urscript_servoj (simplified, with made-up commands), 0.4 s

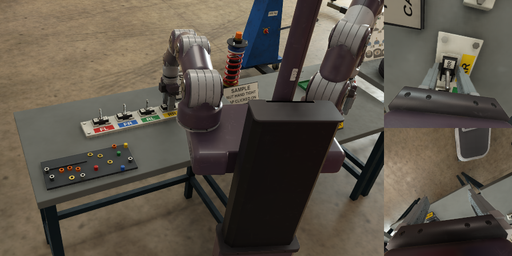R joints 40 20 14 131 0 14 -40, 270 -366 228, 0 0 -100, 0 100 0, 94. L joints 4 77 17 44 -1 43 107, 579 225 37, -1 1 -100, -94 -35 0, 44. Torso joints 881. Base. Camera -859 378 1013, 78 -15 -60, -12 -99 9
right: servoj([0.7053, 0.3467, 0.2474, 2.2949, -0.0008, 0.2530, -0.7046])
right: rq_move(0)
left: servoj([0.0670, 1.3354, 0.2980, 0.7610, -0.0088, 0.7509, 1.8655])
left: rq_move(136)
set_torso([0.881])
set_base([0.000, 0.000, 0.0000])

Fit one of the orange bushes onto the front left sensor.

right: servoj([0.7065, 0.3460, 0.2475, 2.2957, -0.0001, 0.2525, -0.7064])
left: servoj([0.0671, 1.2847, 0.3127, 0.7962, -0.0110, 0.7511, 1.8667])
set_base([0.000, 0.000, 0.0002])
